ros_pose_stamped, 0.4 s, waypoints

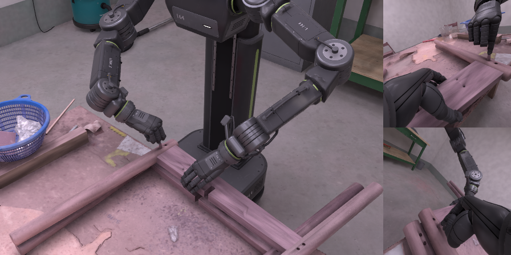R 499 182 90, -16 20 -97, -39 89 25, 0, tips 18 37 68, 15 39 104, 5 37 63, -8 34 56, -19 33 50. L 499 329 52, -12 -40 -91, -96 28 1, 70, tips 13 -1 104, 17 -84 105, 3 -82 105, -11 -79 102, -24 -80 89. Camera 1104 818 836, -60 -51 -62, -65 76 0
right_pose: {position: {x: 0.4989, y: 0.1820, z: 0.0897}, orientation: {x: 0.208, y: -0.970, z: -0.115, w: 0.059}}
right_gripper: {position: 0.0000}
right_thumb: {thumb_x: 0.0177, thumb_y: 0.0367, thumb_z: 0.0676}
right_index: {index_x: 0.0146, index_y: 0.0391, index_z: 0.1042}
right_middle: {middle_x: 0.0049, middle_y: 0.0368, middle_z: 0.0628}
right_ring: {ring_x: -0.0085, ring_y: 0.0338, ring_z: 0.0557}
right_little: {little_x: -0.0189, little_y: 0.0327, little_z: 0.0501}
left_pose: {position: {x: 0.4990, y: 0.3287, z: 0.0519}, orientation: {x: 0.588, y: -0.780, z: 0.128, w: 0.175}}
left_gripper: {position: 0.0699}
left_thumb: {thumb_x: 0.0130, thumb_y: -0.0006, thumb_z: 0.1044}
left_index: {index_x: 0.0174, index_y: -0.0845, index_z: 0.1053}
left_middle: {middle_x: 0.0028, middle_y: -0.0817, middle_z: 0.1049}
left_ring: {ring_x: -0.0111, ring_y: -0.0790, ring_z: 0.1022}
left_little: {little_x: -0.0241, little_y: -0.0803, little_z: 0.0895}

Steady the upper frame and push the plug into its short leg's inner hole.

right_pose: {position: {x: 0.4958, y: 0.1689, z: 0.1571}, orientation: {x: 0.208, y: -0.970, z: -0.115, w: 0.057}}
right_thumb: {thumb_x: 0.0177, thumb_y: 0.0370, thumb_z: 0.0676}
right_index: {index_x: 0.0146, index_y: 0.0412, index_z: 0.1052}
right_middle: {middle_x: 0.0049, middle_y: 0.0368, middle_z: 0.0627}
right_ring: {ring_x: -0.0084, ring_y: 0.0338, ring_z: 0.0556}
right_little: {little_x: -0.0188, little_y: 0.0329, little_z: 0.0501}
left_pose: {position: {x: 0.4988, y: 0.3281, z: 0.0541}, orientation: {x: 0.587, y: -0.781, z: 0.128, w: 0.174}}
left_gripper: {position: 0.0806}
left_thumb: {thumb_x: 0.0120, thumb_y: 0.0116, thumb_z: 0.1024}
left_index: {index_x: 0.0174, index_y: -0.0885, index_z: 0.1043}
left_middle: {middle_x: 0.0027, middle_y: -0.0885, middle_z: 0.1050}
left_ring: {ring_x: -0.0102, ring_y: -0.0887, ring_z: 0.1022}
left_little: {little_x: -0.0242, little_y: -0.0878, little_z: 0.0860}
